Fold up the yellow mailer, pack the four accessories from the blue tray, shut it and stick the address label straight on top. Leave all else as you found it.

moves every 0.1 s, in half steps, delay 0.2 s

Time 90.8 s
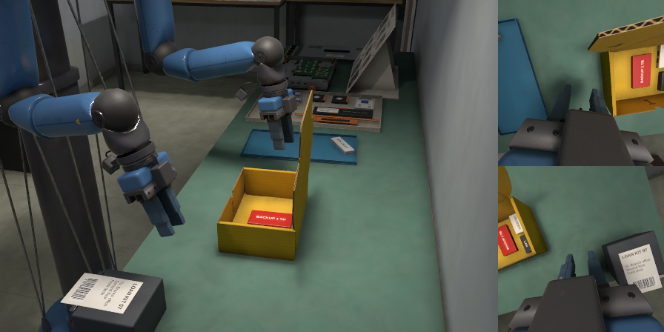C528 R460631433535592484460500409026e377591489 L518637533517598488446499416037e438592576

L558510582502528499500
L564512580502530499500
L567512577502530499500
L569512576502530499500
L569512576502530499500
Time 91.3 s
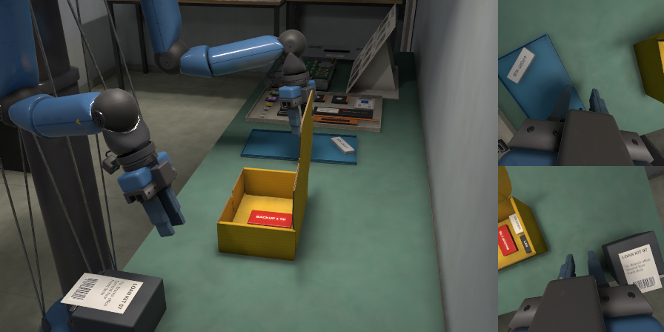C528 R460631433535592484460500409026e377591489 L535640558513598484424500435037e448591576

L569512576500530500500
L567512574500530500500
L566516573502528499500
L559534566502526499500
L549548556502522499500
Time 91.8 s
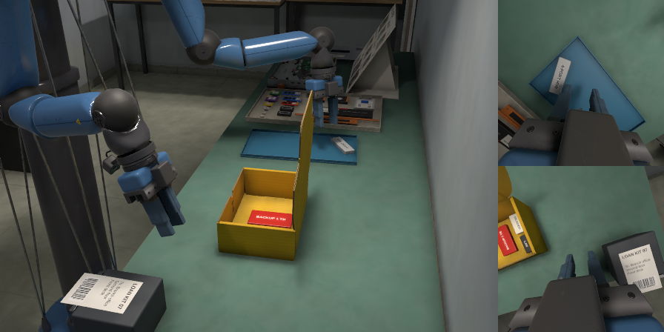C528 R460631433535592484460500409026e377591489 L554645579508598480409500460037e469585581

L527532533502512499500
L507510510
L499500498
hold
hold
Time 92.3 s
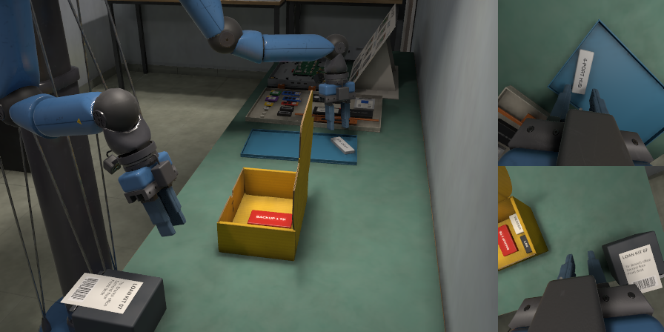C528 R460631433535592484460500409026e377591489 L560651587506598480405500469037e479580585

hold
L506528491500502500513
L511552482500504500500
L509548486
L506534491500502500483
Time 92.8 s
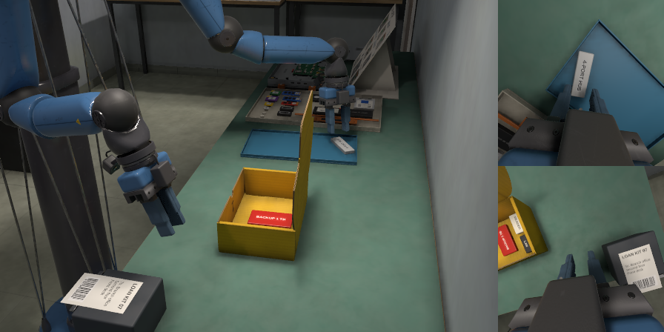C528 R460631433535592484460500409026e377591489 L561656585506598480405500470037e480580585

L501520494
L499508498
hold
hold
hold
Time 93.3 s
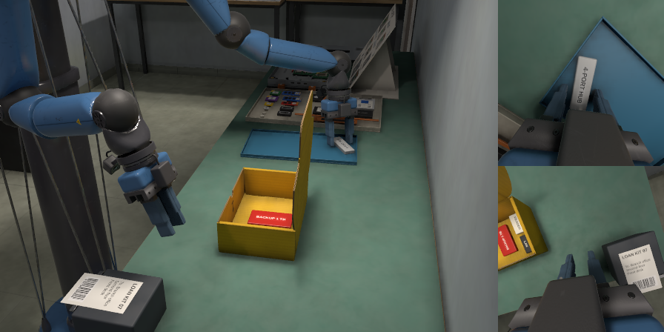C528 R460631433535592484460500409026e377591489 L562662583506598480404500472044e484577584

hold
hold
hold
L496460495500498500500
L488424487500494500500
L465432466500484500500
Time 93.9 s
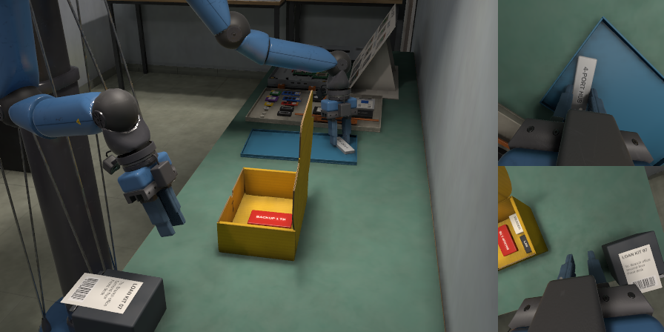C528 R460631433535592484460500409026e377591489 L562661583506598480404500471031e484577585

L444456444500474500500
L433470433500468500500
L428476429498464501500
L428478429498464501500
L430478430500466500500
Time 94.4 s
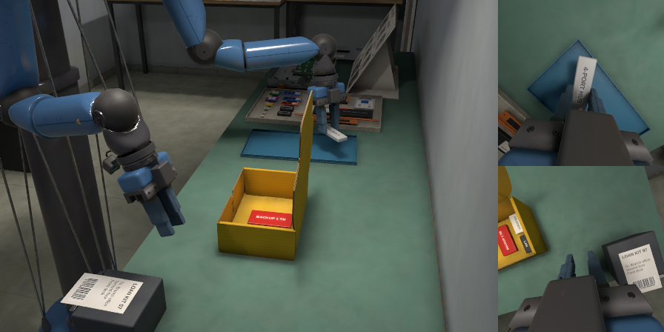C528 R460631433535592484460500409026e377591489 L550647571511598482413501451031e466587579

L429478428498466501500
L428478429498464501500
L432480428498466501500
L435482426498468501500
L440484422500468500500
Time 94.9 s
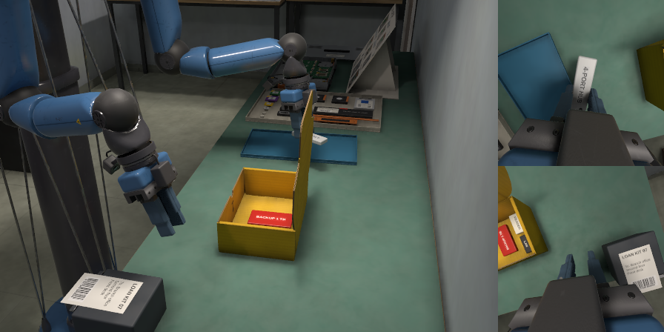C528 R460631433535592484460500409026e377591489 L530641551516598487434501425031e445592575

L446488420500470500500
L453494416498474501500
L461498410498474501500
L465502406498476501500
L469504404498478501500
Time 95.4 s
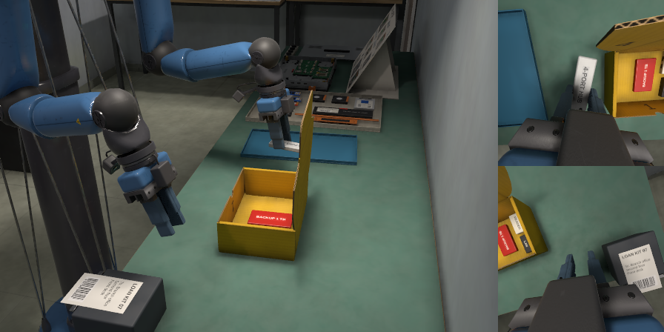C528 R460631433535592484460500409026e377591489 L514638527519598493460501408031e437592575

L470506405498478501500
L472514411498480501500
L479540438497488500500
L489568468497494500500
L497582490500496500500
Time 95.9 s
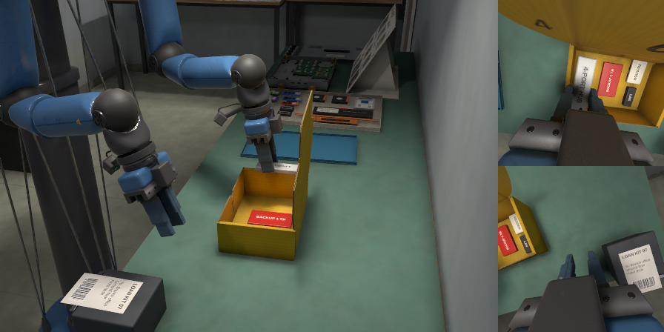C528 R460631433535592484460500409026e377591489 L506641504520598496477501403031e443591568

L499582498
L501564502
L501542502
L501522502
L498510501500500500512
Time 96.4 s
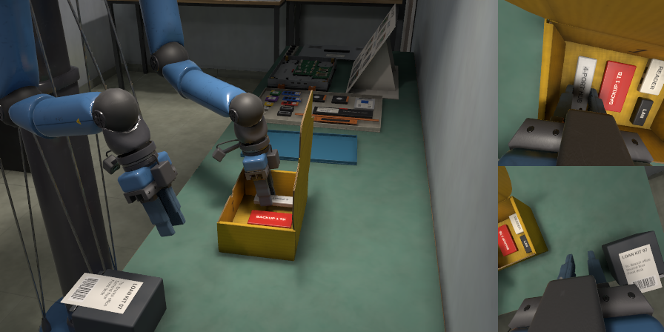C528 R460631433535592484460500409026e377591489 L506661502520598496479501402031e444591565

hold
hold
hold
hold
hold
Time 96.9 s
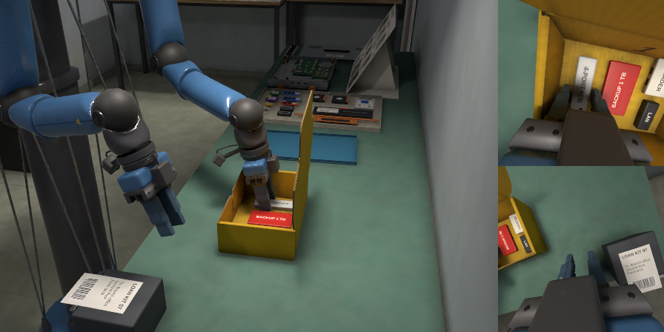C528 R460631433535592484460500409026e377591489 L505663502520598496479501402043e444591565

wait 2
R527476520500500500473 L500464500
R556454538 L502428499
R566446546 L503412500
R566446546 L505412504500500500460
R566446546 L510422520499502498460
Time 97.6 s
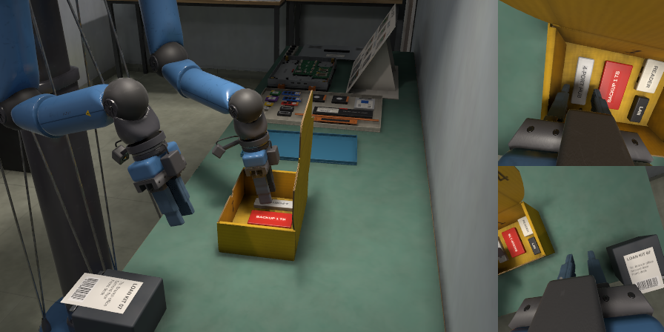C528 R466626437535592484460500409026e379591486 L505655501520598496479501402043e444591566

R565448544 L512440543499504496460
R565446544 L516460568498506494500
R564446547 L519476586497508492461
R564446547 L520482595497508490500
R563448545501500502500 L522482593497508490500
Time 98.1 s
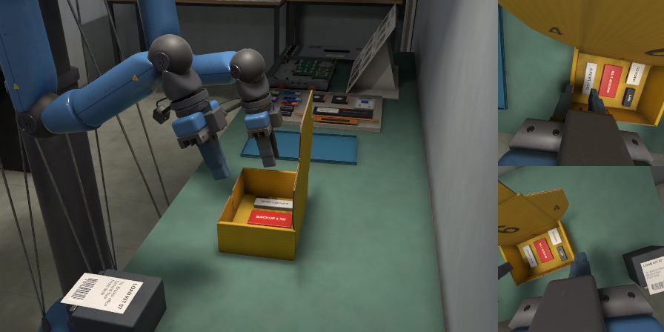C528 R485612449535592484459500409000e395592478 L508636510523597494476500403025e440592571

R565448544 L525482588498508491500
R566446543 L532480581498508491500
R565446544500500497500 L543478572499506488500
R565448544501498494500 L556476563499506488500
R565448544501498492500 L568472552498508491500
